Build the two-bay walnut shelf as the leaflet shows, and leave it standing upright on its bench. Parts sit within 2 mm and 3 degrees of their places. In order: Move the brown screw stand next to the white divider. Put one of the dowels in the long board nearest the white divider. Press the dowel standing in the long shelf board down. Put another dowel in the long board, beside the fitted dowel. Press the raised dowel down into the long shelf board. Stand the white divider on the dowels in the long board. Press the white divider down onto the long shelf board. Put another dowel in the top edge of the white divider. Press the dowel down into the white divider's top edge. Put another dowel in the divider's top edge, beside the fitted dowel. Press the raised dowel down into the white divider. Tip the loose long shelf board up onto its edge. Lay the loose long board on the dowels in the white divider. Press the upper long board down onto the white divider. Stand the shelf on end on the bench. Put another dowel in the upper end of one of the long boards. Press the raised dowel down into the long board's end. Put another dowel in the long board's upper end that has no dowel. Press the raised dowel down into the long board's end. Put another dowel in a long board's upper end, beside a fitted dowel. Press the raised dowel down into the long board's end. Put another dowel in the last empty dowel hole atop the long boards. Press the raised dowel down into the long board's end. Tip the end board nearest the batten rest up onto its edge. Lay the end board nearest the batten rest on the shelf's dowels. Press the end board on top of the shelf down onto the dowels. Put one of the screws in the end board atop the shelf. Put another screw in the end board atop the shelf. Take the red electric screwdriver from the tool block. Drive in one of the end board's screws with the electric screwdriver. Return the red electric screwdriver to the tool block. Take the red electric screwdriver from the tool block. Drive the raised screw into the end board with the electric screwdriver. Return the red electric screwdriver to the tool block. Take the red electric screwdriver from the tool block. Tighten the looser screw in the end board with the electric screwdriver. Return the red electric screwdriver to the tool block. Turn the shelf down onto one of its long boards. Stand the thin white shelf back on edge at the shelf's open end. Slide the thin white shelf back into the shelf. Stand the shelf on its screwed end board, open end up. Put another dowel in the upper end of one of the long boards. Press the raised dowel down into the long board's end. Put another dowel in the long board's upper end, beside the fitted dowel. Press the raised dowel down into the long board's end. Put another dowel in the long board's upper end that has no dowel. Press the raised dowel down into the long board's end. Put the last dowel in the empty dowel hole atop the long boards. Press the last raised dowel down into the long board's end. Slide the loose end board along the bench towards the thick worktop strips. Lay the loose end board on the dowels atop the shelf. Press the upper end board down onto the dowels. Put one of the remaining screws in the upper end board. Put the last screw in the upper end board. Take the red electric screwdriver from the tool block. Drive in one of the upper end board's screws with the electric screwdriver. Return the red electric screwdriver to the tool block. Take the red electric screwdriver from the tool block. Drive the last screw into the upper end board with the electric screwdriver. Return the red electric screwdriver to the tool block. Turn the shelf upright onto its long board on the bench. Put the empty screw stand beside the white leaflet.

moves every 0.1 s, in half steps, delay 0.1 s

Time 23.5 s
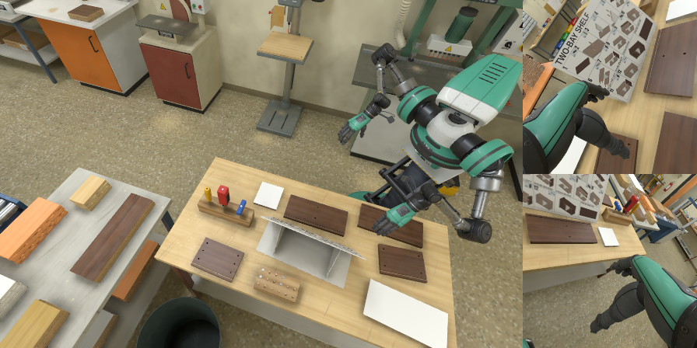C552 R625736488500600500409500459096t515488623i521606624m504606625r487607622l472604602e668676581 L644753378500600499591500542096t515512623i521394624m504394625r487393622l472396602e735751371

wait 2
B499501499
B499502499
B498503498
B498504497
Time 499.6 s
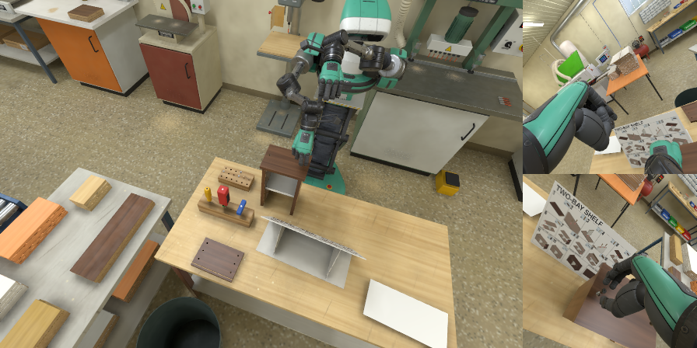C552 R555711430508599506467508406021t515529624i524564625m506564625r490540566l478540559e542690529 L558639431491590457514543589000t521456580i517453624m506456575r490460566l478461560e626647519

hold
Rl500499501
hold
R500496500l501499501
R500476500e498480498
R496456503t500502500i500498500m500498500 Le500500502
R474456515500502500500t500504500m500499500l500500499
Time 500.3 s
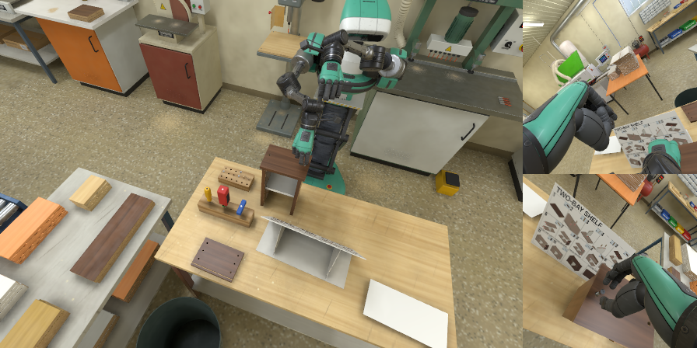C552 R555706431508599506467508406020t515529624i524564625m506564625r490540566l479539560e542686529 L558639431491590457514544589000t521456580i517453624m506456575r490460566l478461560e626647519

R448468525500506500500t500502500i500499500l500501500
R420484538500508502500t500503500i500499500m500499500l500500499
R403494546500508502500t500499500i500500501l500500501
R397500549500508502500i500501500
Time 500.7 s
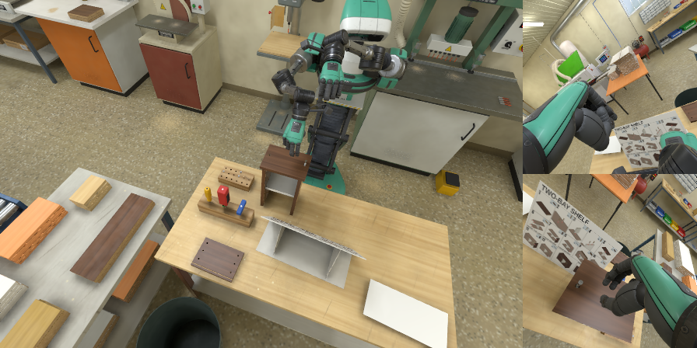C552 R540702438508600505462507408016t515532624i524563626m506563625r490540566l479539559e532687535 L558639431491590457514543589000t521456580i517453624m506456575r490460566l478461560e626647520

R397498549498510502500i500501500
R399500549500510502500i500500499
R401498549500510502500l500500499
R401500547499508504500e454500546
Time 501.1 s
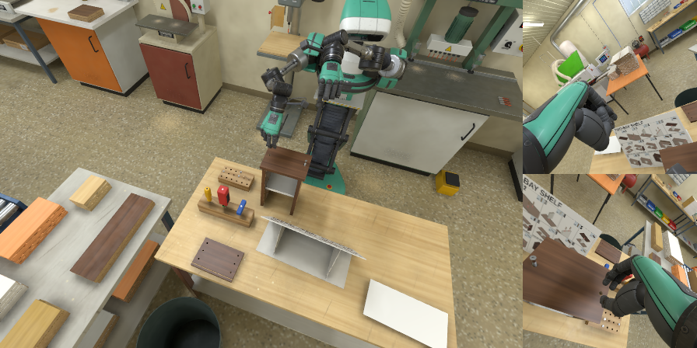C552 R518702448507600503456506411017t515531624i524563625m506562625r490540566l479539560e521690545 L558639431491590457514543589000t521456580i517453624m506456575r490460566l478461560e626647520

R397500547499510504500 Le500500500
R397500549500510502500
R399500549500510502500
R399504549499508504500
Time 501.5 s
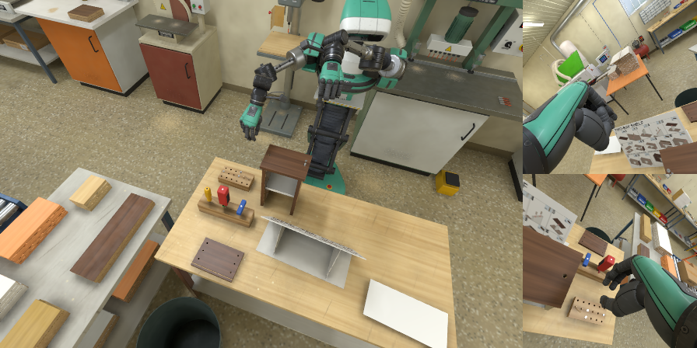C552 R496702458505600502449504414017t515531624i524563625m506562625r490540566l479539559e513690555 L558639431491590457514543589000t521456580i517453624m506456575r490460566l478461560e626647520

R401510547499508504500
R403524546500510502500
R410542542500510502500
R427566535498508502500
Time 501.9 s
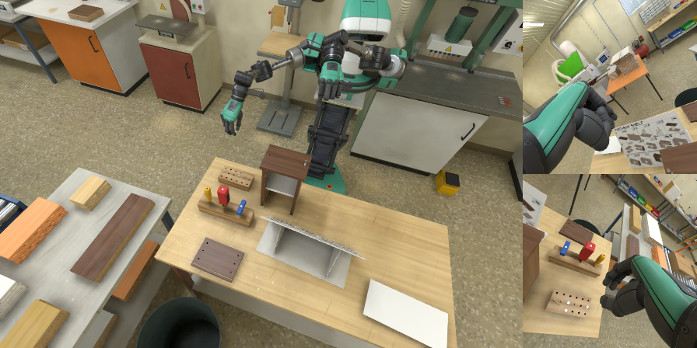C552 R475707468503600501444503417017t515531624i524563625m506562625r490540566l479539559e509692563 L558639431491590457514543589000t521456580i517453624m506456575r490460566l478461560e626647520

R444588525498506502500
R461602519500506502500
R472606514499506504500e494532531
R481610510
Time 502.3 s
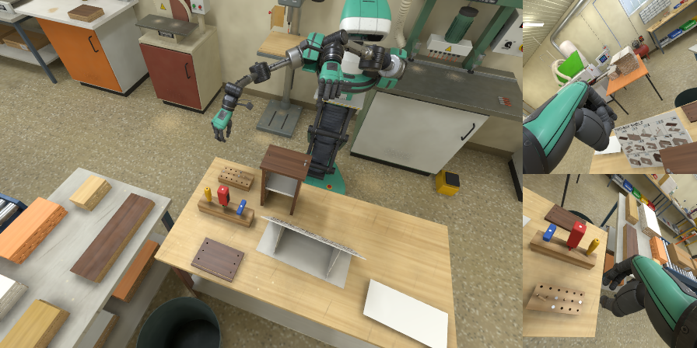C552 R466728473502600501440502420017t515531624i524563625m506562625r490540566l479539559e507699570 L558639431491590457514543589000t521456580i517453624m506456575r490460566l478461560e626647519

R485610508500504502500
R489612505500504500500
R491612505498504502500
R491610505498504502500
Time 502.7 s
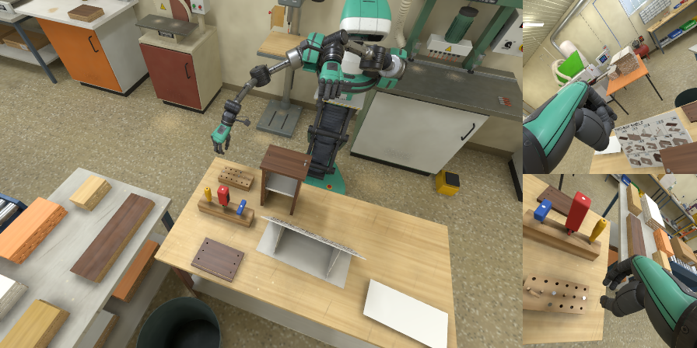C552 R463752474501600500438501421017t515531624i524563625m506562625r490540566l479539559e508707572 L558639431491590457514543589000t521456580i517453624m506456575r490460566l478461560e626647519

R491606505500504502500
R494594503
R496578503500502502500
R498564502
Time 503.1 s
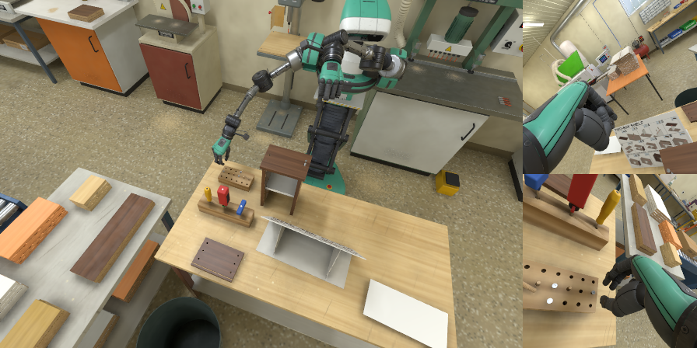C552 R461772475500600501436501423017t515531624i524563625m506562625r490540566l479539559e512713570 L558639431491590457514543589000t521456580i517453624m506456575r490460566l478461560e626647519

R500552500
R500532500
R502510500
hold
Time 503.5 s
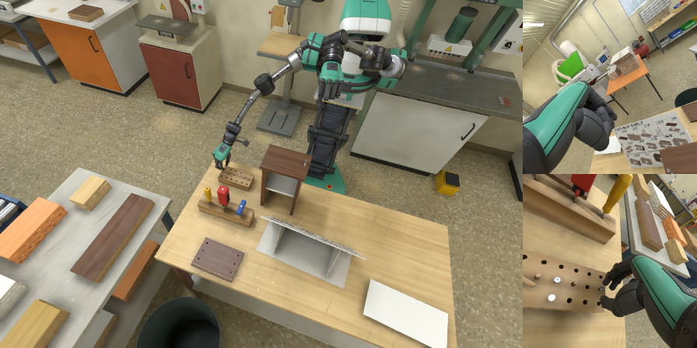C552 R461780475500600500436500423017t515531624i524563625m506562625r490540566l479539559e514715568 L558639431491590457514543589000t521456580i517453624m506456575r490460566l478461560e626647519

hold
hold
hold
R495510493
R492520487498500500500
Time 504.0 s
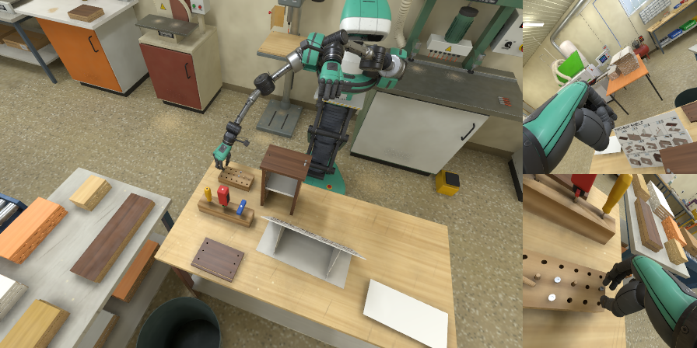C552 R461780475500600500436500423017t515531624i524563625m506562625r490540566l479539559e515715567 L558639431491590457514543589000t521456580i517453624m506456575r490460566l478461560e626647519

R494524487
R493522491
R497520496
R500518498500502500500
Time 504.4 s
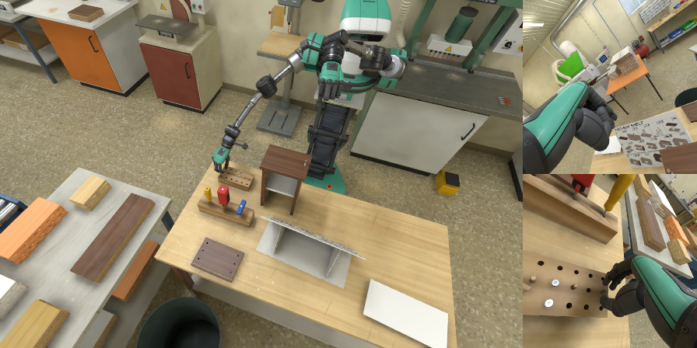C552 R460785472500600500436500423017t515531624i524563625m506562625r490540566l479539559e518716561 L558639431491590457514543589000t521456580i517453624m506456575r490460566l478461560e626647519

hold
hold
R500504502
hold
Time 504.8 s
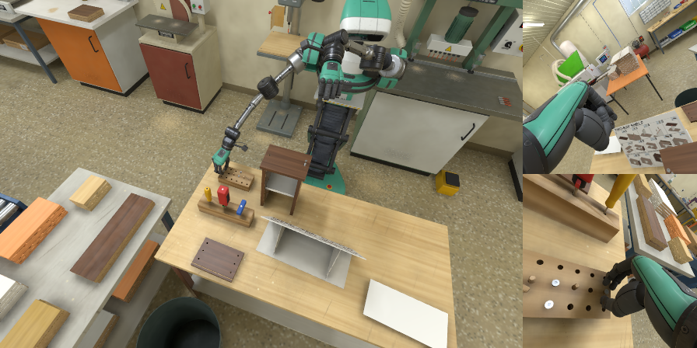C552 R460786472500600499436500423017t514531624i524563625m506562625r490540566l479539559e519716560 L558639431491590457514544589000t521456580i517453624m506456575r490460566l478461560e626647519

hold
R500502500
R500500500t501502500i500499500m500498500
R500498500t501504500i500497500m500496500
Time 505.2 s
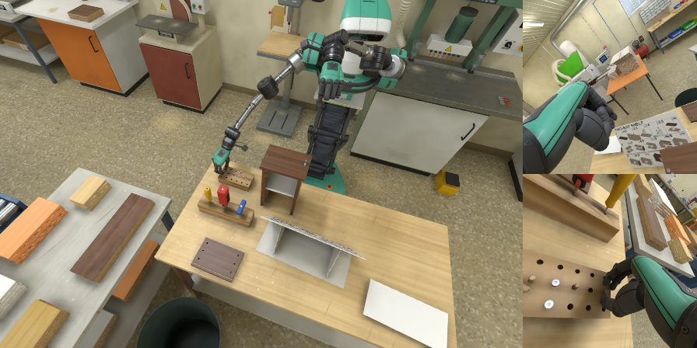C552 R460786472500600500436500423017t514531624i524563625m506562625r490540566l479539559e519716560 L558639431491590457514543589000t521456580i517453624m506456575r490460566l478461560e626647519

hold
Rt500504500i500497500m500496500
Rt500504500i500496500m500496500
Rm500496500
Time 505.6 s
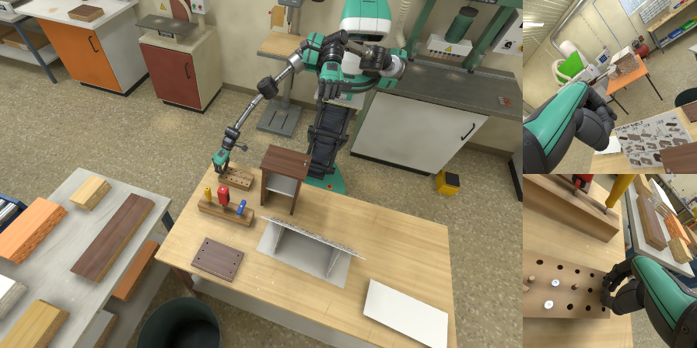C552 R460786472500600500436500423009t515535624i524559625m506558625r490540566l479539559e518716561 L558639431491590457514543589000t521456580i517453624m506456575r490460566l478461560e626647519

Rt500504500i500496500m500496500
Rt500499500i500496500m500496500
Ri500496500m500501500
hold
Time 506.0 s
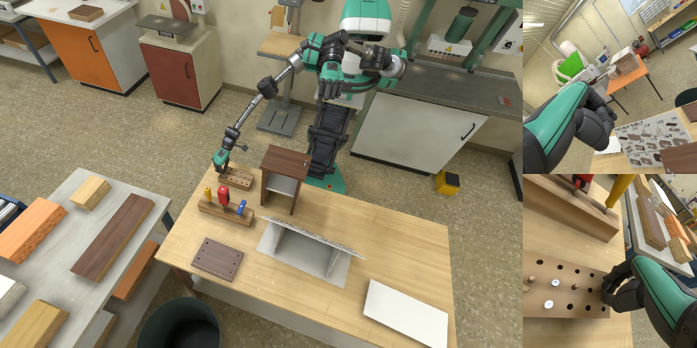C552 R460786472500600500436500423004t515536625i524555625m506554625r490540566l479539559e518716561 L558639431491590457514543589000t521456580i517453624m506456575r490460566l478461560e626647519

Rt500507498i499500499m500499499r500500499
Ri499500499m500497499r500500497l500501498
Rt500506499l501500497
Rt500504499r500500497l501500497
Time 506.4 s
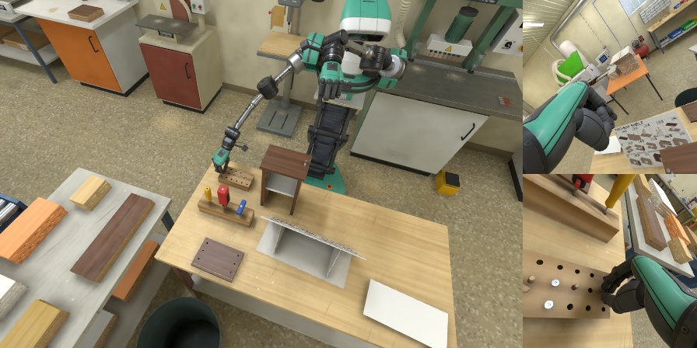C552 R460786472500600500436500423003t515537624i523555625m506555625r491540564l479539558e518716561 L558639431491590457514543589000t521456580i517453624m506456575r490460566l478461560e626647519

Ri500498499l500501498
Rr499501498
Ri500498500
hold
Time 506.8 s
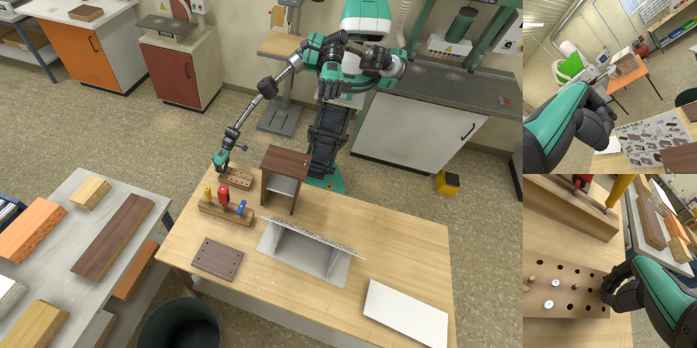C552 R460786472500600500436500423002t515537624i524554624m506554625r490541561l478540556e518716561 L558639431491590457514543589000t521456580i517453624m506456575r490460566l478461560e626647519

R500498500
R500492500
R500486500
R500480500
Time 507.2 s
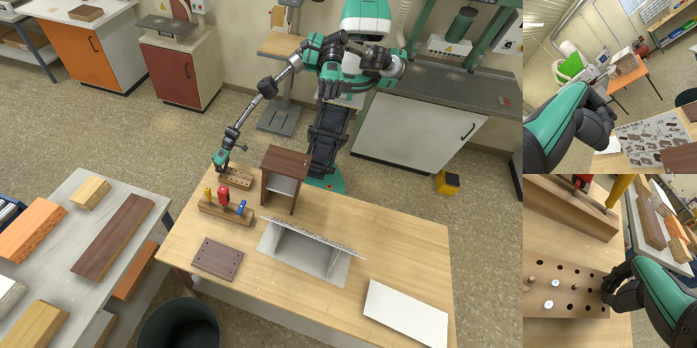C552 R460785472500600500436500423002t515537624i524554625m506554625r490541561l478541555e518715561 L558639431491590457514543589000t521456580i517453624m506456575r490460566l478461560e626647519

R500476500
R500474502
R500474502
R500476500
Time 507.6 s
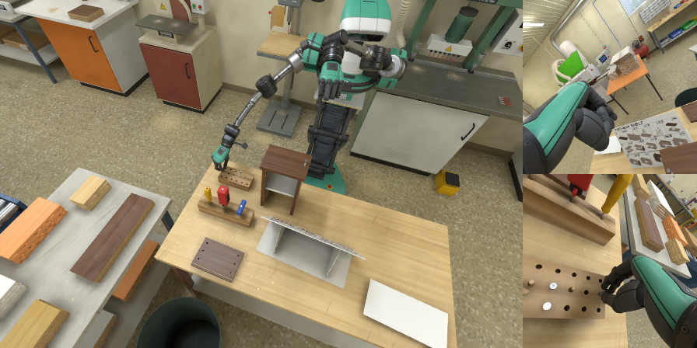C552 R460780472500600500436500423002t515537624i524554625m506554625r490541561l478541555e516715564 L558639431491590457514543589000t521456580i517453624m506456575r490460566l478461560e626647519

R500478500
hold
hold
hold
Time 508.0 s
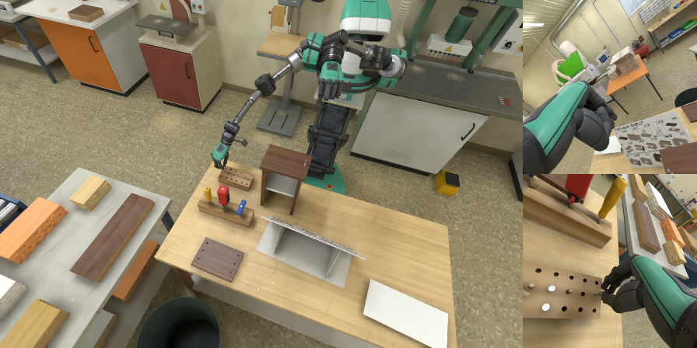C552 R459777472500600500436500423002t515537624i524554625m506554625r490541561l478541555e515714565 L558639431491590457514543589000t521456580i517453624m506456575r490460566l478461560e626647519

hold
hold
hold
R500484500e491490507
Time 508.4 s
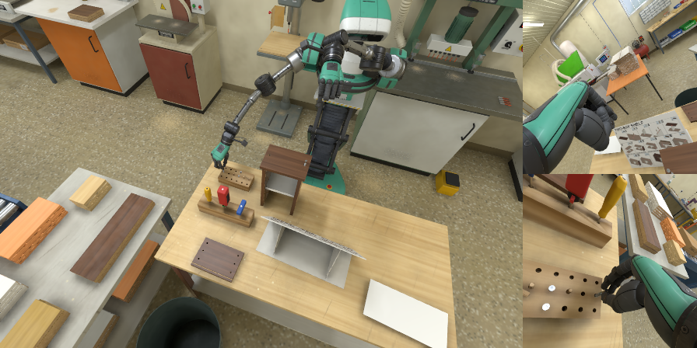C552 R459777472500600500436500423002t515537624i524554625m506554625r490541561l478541555e515714565 L558639431491590457514543589000t521456580i517453624m506456575r490460566l478461560e626647519

R502464500 Le496502503
R502438500500498500500
R504418501
R506398499500496500500
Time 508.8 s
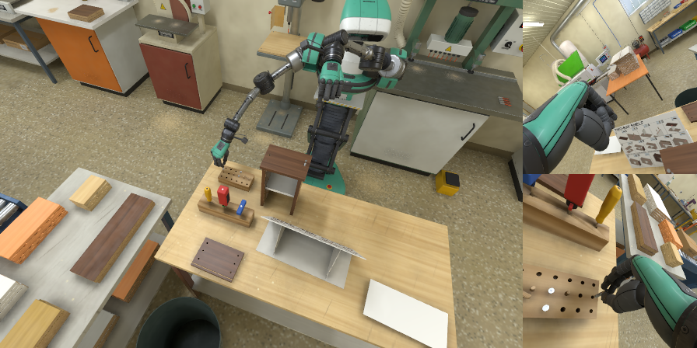C552 R460768472500600499436500423002t515537624i524554625m506554625r490541561l478541555e512710568 L558639431491590457514543589000t521456580i517453624m506456575r490460566l478461560e626647520

R509388495500496500500
R511384495500494498500
R513384496500494498500
R511384495502494500500
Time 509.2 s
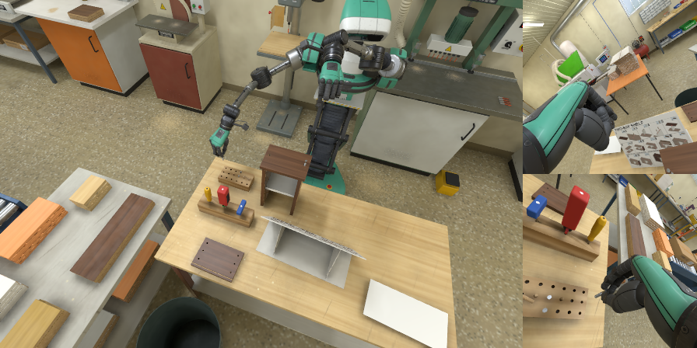C552 R462745471500600499439499421002t515537624i524554625m506554625r490541561l478541555e508703569 L558639431491590457514543589000t521456580i517453624m506456575r490460566l478461560e626647520

R511384493502494500500
R513384494500494500500
R515386494500494498500e499452480
R523388491500494500500
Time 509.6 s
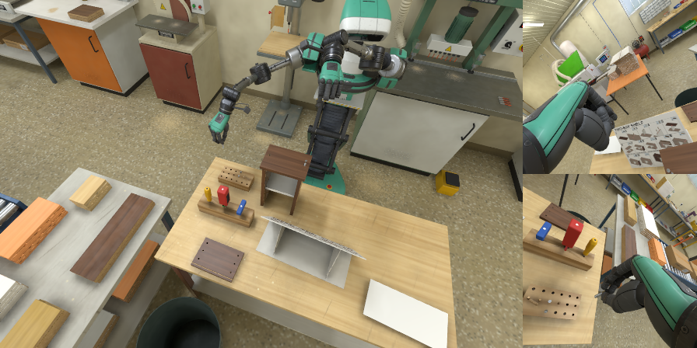C552 R464720470500600499442499418002t515537624i524554625m506554625r490541561l478541555e508694566 L558639431491590457514543589000t521456580i517453624m506456575r490460566l478461560e626647519

R532390484500494500500
R554408475500490500500
R573428465500488500500
R590458458502488500500
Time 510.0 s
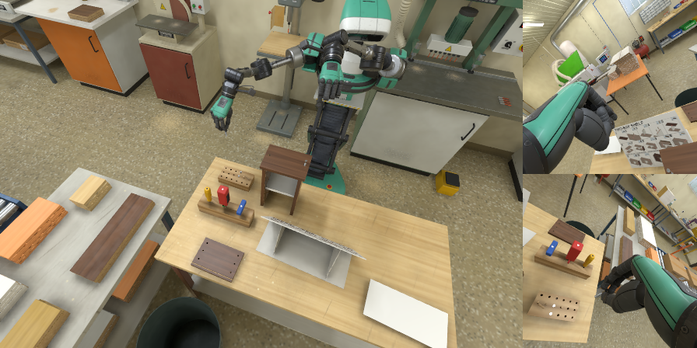C552 R473699466500600499448499415002t515537624i524554625m506554625r490541561l478541555e510687559 L558639431491590457514544589000t521456580i517453624m506456575r490460566l478461560e626647519

R599478453502488500500
R605492451500486500500
R605498453500486500500
R605500453500486498500e525498467
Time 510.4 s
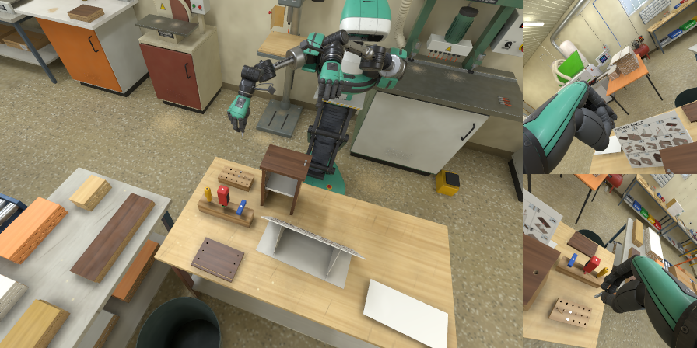C552 R494695456500600500456500410002t515537624i524554625m506554625r490541561l478541555e515687551 L558639431491590457514543589000t521456580i517453624m506456575r490460566l478461560e626647519

R603500453500486498500 Le495502505
R593508456500488500500m500496498l501500499
R580520462498490500500
R547534478
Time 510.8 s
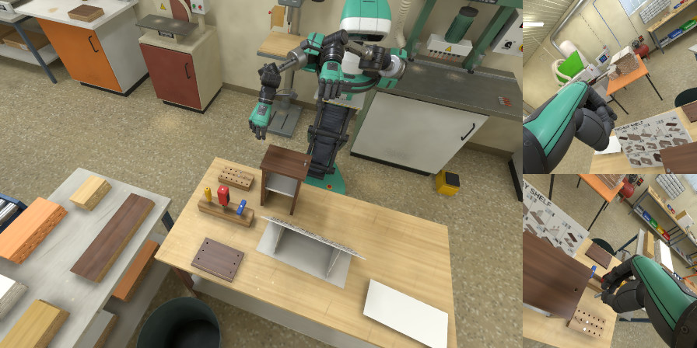C552 R515696446500600500464500407002t515537624i524554625m506554625r490541561l479541555e521687544 L558639431491590458514543589000t521456580i517453624m506456575r490460566l478461560e626647520

R517544492
R502532500
R500512502500498500500
R500498502
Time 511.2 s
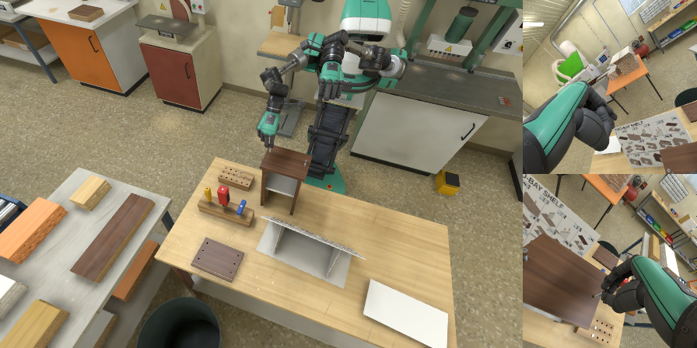C552 R519703444500600499466499406002t515537624i524554625m506554625r490541561l479541555e521691545 L558639431491590458514543589000t521456580i517453624m506456575r490460566l478461560e626647520

hold
hold
hold
R502506500494500499500
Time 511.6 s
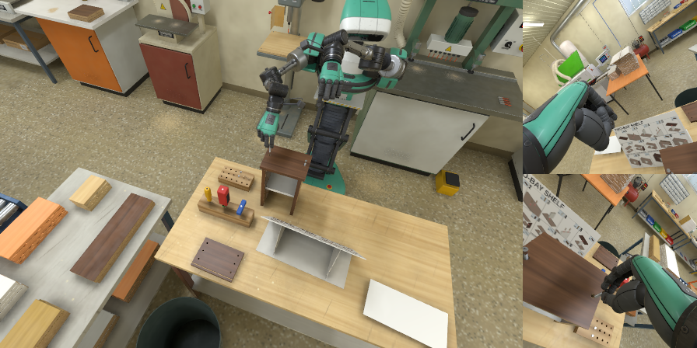C552 R519703444500600499466499406002t515537624i524554625m506554625r490541561l479541555e521690545 L558639431491590457514543589000t521456580i517453624m506456575r490460566l478461560e626647520

R506510501490500499500
hold
R502502500
hold
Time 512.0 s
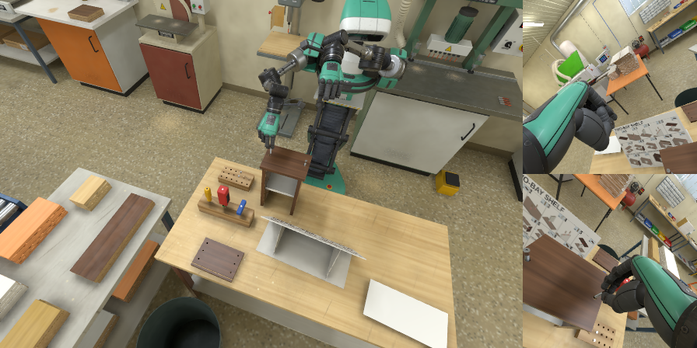C552 R519704444501600495466495406002t515537624i524554625m506554625r490541561l479541555e520693547 L558639431491590457514543589000t521456580i517453624m506456575r490460566l478461560e626647520

hold
R498504500
R494510499
R494514499
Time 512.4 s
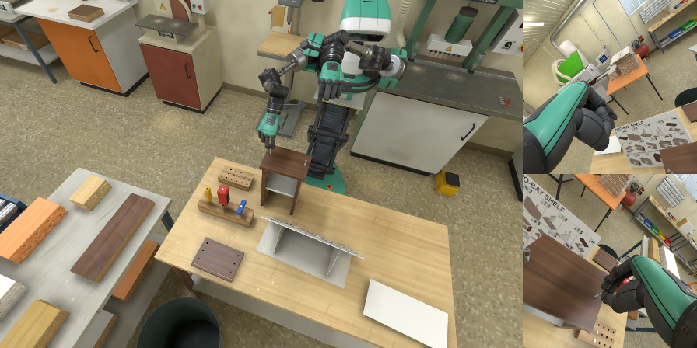C552 R519705444501600495466496406002t515537624i524554625m506554625r490541561l479541555e520693547 L558639431491590457514543589000t521456580i517453624m506456575r490460566l478461560e626647520

R496512497
R498512498
R500514500
R502516502
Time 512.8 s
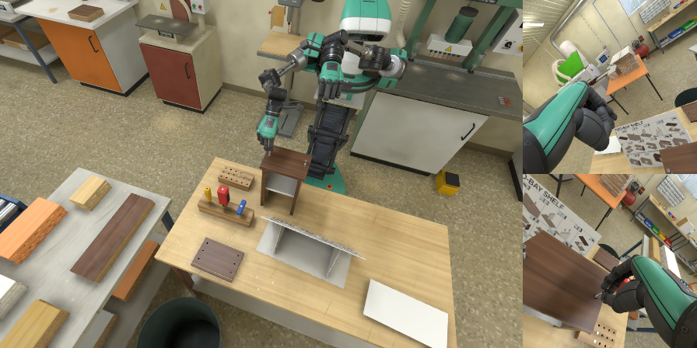C552 R519708444501600495466496406002t515537624i524554625m506554625r490541561l479541555e520695547 L558639431491590457514543589000t521456580i517453624m506456575r490460566l478461560e626647520

R502516502
R500510500
hold
hold
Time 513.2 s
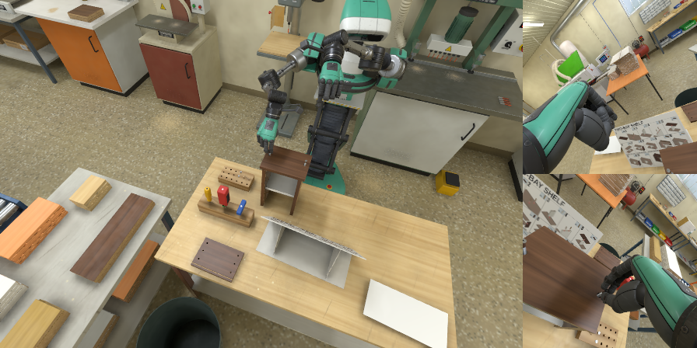C552 R518711444501600495466496406002t515537624i524554625m506554625r490541561l479541555e520696548 L558639431491590457514543589000t521456580i517453624m506456575r490460566l478461560e626647520

hold
hold
Rt499503499i500499499m500498499
Rt500501500i500499500m500499500
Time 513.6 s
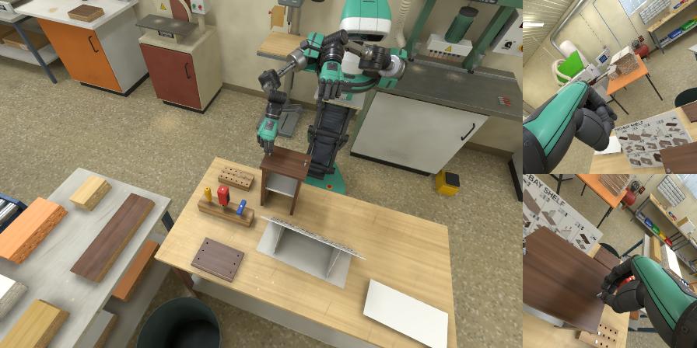C552 R519711444501600495466496406002t515537624i524554625m506554625r490541561l479541555e520696548 L558639431491590457514543589000t521456580i517453624m506456575r490460566l478461560e626647520

Rt500499500i500501500m500501500
Rt500499500i500502500m500501500
Rt500498500i500503500m500502500
Rt500498500i500503500m500503500
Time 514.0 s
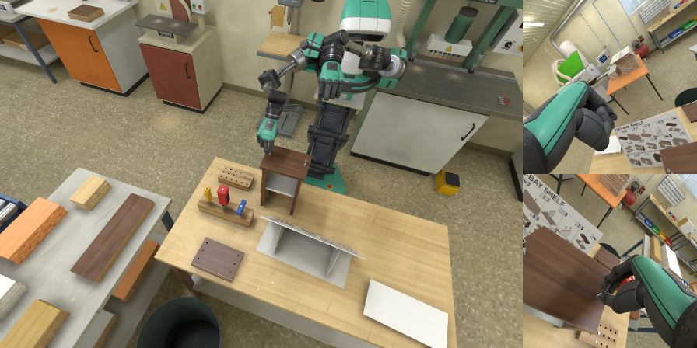C552 R519711444501600495466496406005t515535624i524555625m506555625r490541561l479541555e520696548 L558639431491590457514543589000t521456580i517453624m506456575r490460566l478461560e626647520

Rt500495500i500507500m500507500r500500501l500500501
Rt500495500i500507500m500508500r500500502l500499502
Rr500499503l500498503
Rr500499503l501499503
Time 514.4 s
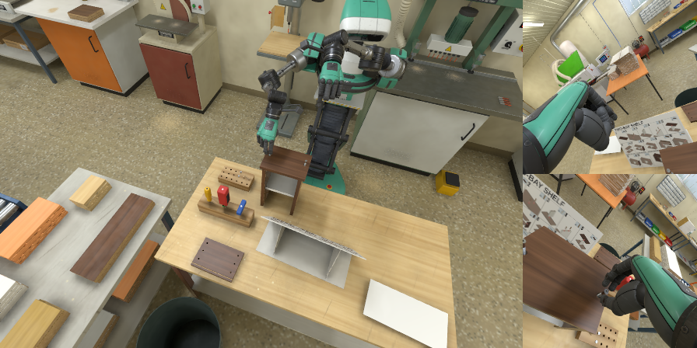C552 R519711444501600495466496406017t515530624i524563625m506562625r490541562l478540556e520696548 L558639431491590457514543589000t521456580i517453624m506456575r490460566l478461560e626647520

Rr500500502l500500502
Rr500500502l500500502
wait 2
R500496500
R500482500
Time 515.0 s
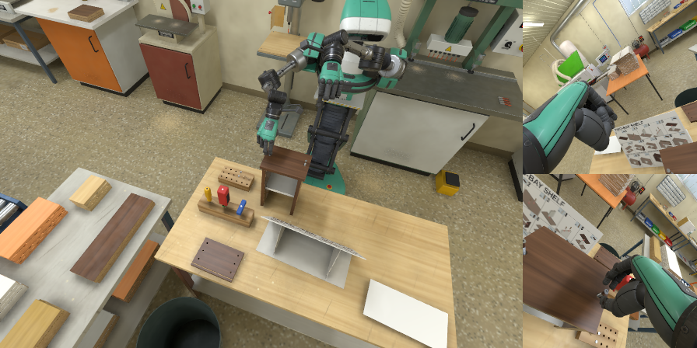C552 R519711444501600495466496406020t515529624i524564625m506564625r490540566l478539560e520696548 L558639431491590457514543589000t521456580i517453624m506456575r490460566l478461560e626647520

R502466500
R502458502
R500462502
R500474500
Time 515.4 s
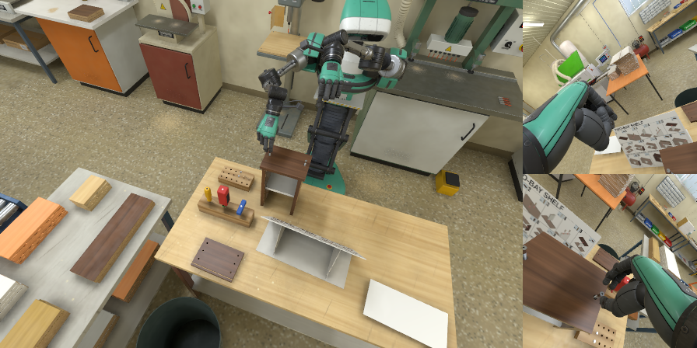C552 R519704444501600495466496406020t515529624i524564625m506564625r490540566l478539560e520692546 L558639431491590457514543589000t521456580i517453624m506456575r490460566l478461560e626647520

hold
hold
hold
B501500500
B505498500
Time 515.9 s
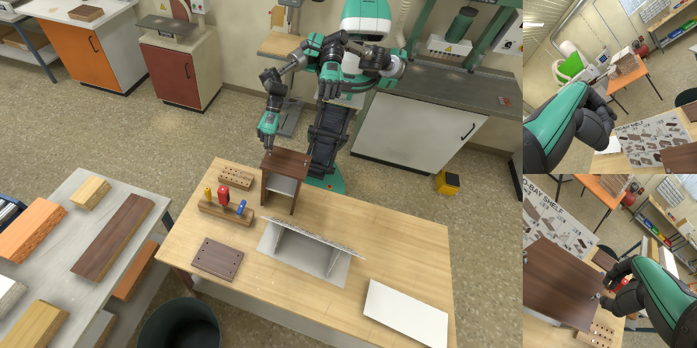C552 R519702444501600495466496406020t515529624i524564625m506564625r490540566l478539560e520692545 L558639431491590457514543589000t521456580i517453624m506456575r490460566l478461560e626647519

B511496500
B517495500
B522494500
B526492500
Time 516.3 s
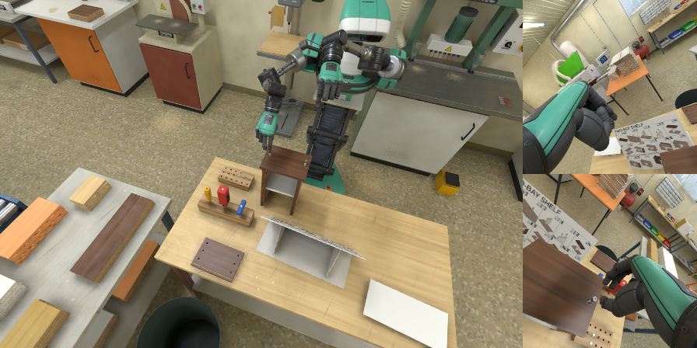C552 R516702440501600495466495406020t515529624i524564625m506564625r490540566l478539560e516692540 L555638427491590457514544589000t521456580i517453624m506456575r490460566l478461560e622647514

B530491501
B533490501
B536489500
B538488500
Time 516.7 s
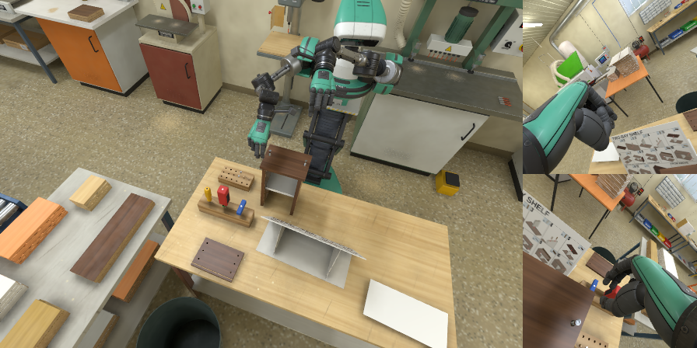C552 R508702428501600495466496406020t515529624i524564625m506564625r490540566l478539560e508692528 L547639416491590457514544589000t521456580i517453624m506456575r490460566l478461560e613647502

B538489500
B537489500
B536489500
B534489501
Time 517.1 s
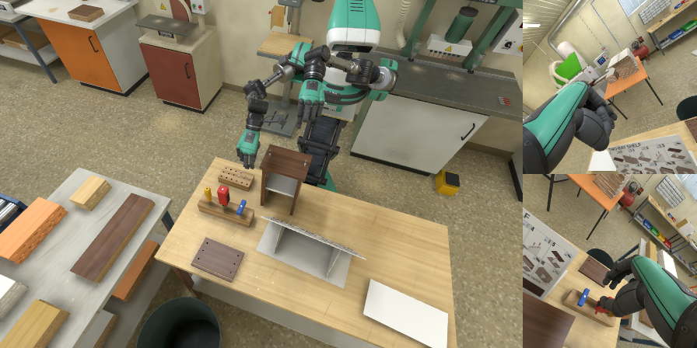C552 R497702414501600495466496406020t515529624i524564625m506564625r490540566l478539560e498692515 L537639402491590458514543589000t521456580i517453624m506456575r490460566l478461560e603647489

B531491501
B527492500
B523493500
B517495500
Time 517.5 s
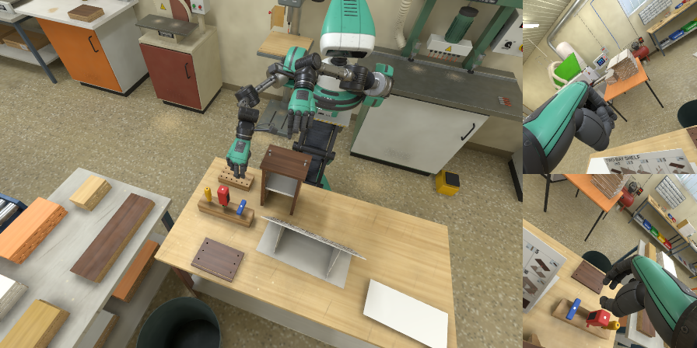C552 R490702404501600495467496406020t515529624i524564625m506564625r490540566l478539560e491692505 L529639391491590458514543589000t521456580i517453624m506456575r490460566l478461560e596647479

B512497500
hold
hold
hold
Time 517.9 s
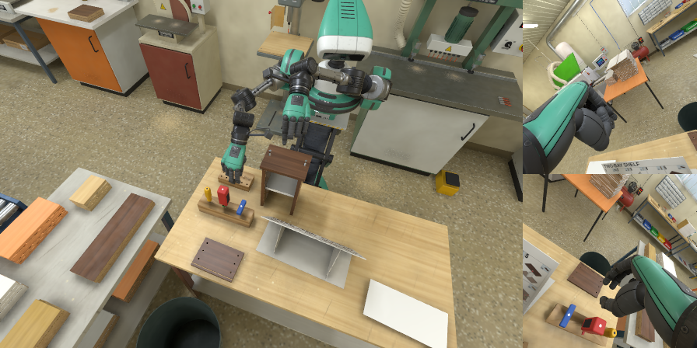C552 R487703400501600495467496406020t515529624i524564625m506564625r490540566l478539560e489692502 L527639387491590458514543589000t521456580i517453624m506456575r490460566l478461560e594647477

hold
hold
hold
Ri500501500
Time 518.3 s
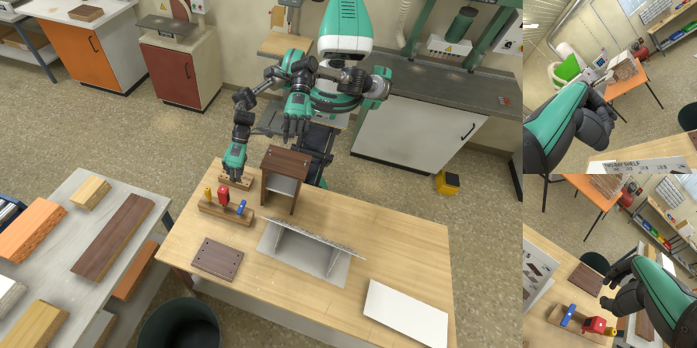C552 R488702401501600495467496406020t515529624i524564625m506564625r490540566l478539560e489692502 L527639388491590457514543589000t521456580i517453624m506456575r490460566l478461560e594647477

Rt500494501i500509502m500504501r500500502
Rt500480502i499522503m500516503r500500519l502497508
Rt500467500i498531501m499526503r498514543l501503531
Rt500466498i497529498m498535500r496550552l496531547
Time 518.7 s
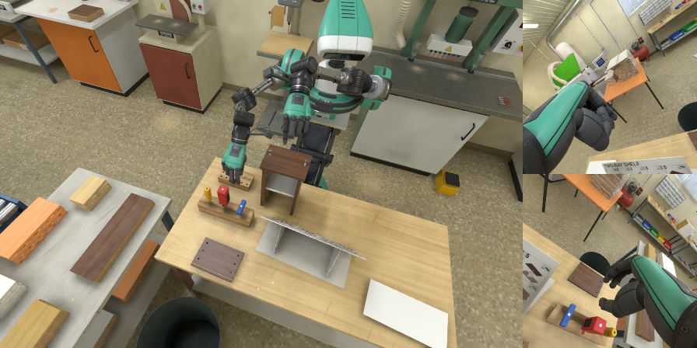C552 R487702401501600495467496406045t515517626i524580628m506574627r490538578l480537565e489692502 L527639388491590457514543589000t521456580i517453624m506456575r490460566l478461560e594647477

Rt500477497i498520496m498526498r497564535l489558536
Rm499516497r500546512l493556513
Rt500496499m499506498r501524499l498532496
Rr501509498l502514494
